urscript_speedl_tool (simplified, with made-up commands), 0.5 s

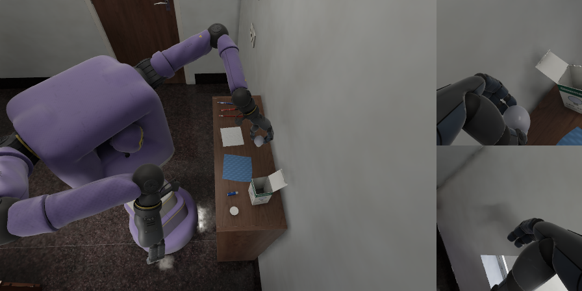R -187 642 123, -42 91 -7, 34 9 -93, 83, tips 17 -11 104, 26 92 107, 7 92 107. L 175 748 538, -1 99 -14, -97 3 23, 35, tips 16 -12 106, 26 -62 107, 7 -62 107. Camera 2015, 0 83 56, 100 0 0

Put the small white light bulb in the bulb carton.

right: speedl(in_tool([-0.001, 0.000, 0.000, 0.00, 0.00, 0.00]), a=5)
right: rq_move(0)
right: set_thumb([0.000, 0.000, 0.000])
right: set_index([0.000, 0.000, 0.000])
right: set_middle([0.000, 0.000, 0.000])
left: speedl(in_tool([0.225, -0.040, 0.058, -0.10, -0.17, 0.47]), a=5)
left: rq_move(194)
left: set_thumb([0.000, 0.000, 0.000])
left: set_index([0.000, 0.000, 0.000])
left: set_middle([0.000, 0.000, 0.000])
